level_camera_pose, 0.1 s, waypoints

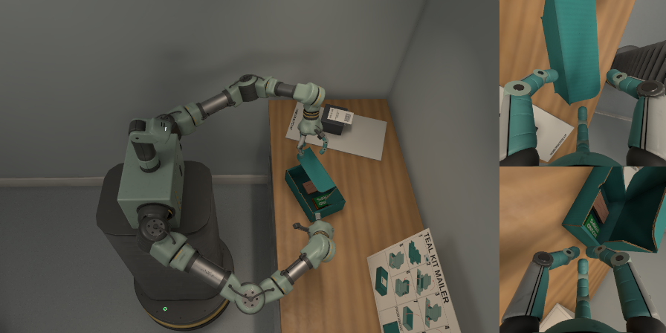R 270 1377 690, 16 67 73, 73 -57 37, 12, tips 0 -14 146, 12 7 147, -12 7 146. L 235 1260 953, 3 94 -34, -66 -24 -72, 82, tips 0 49 146, 43 -25 147, -42 -25 147. Base. Camera 2356, 0 82 57, 100 0 0
R568844423516567573573443537012t500500500i500500500m500500500 L559815488503594466434476428082t500500500i500500500m500500500 B500500500

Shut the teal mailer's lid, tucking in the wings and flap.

R575840428518564575570438536012 L556815491504591459445468423082t500501500
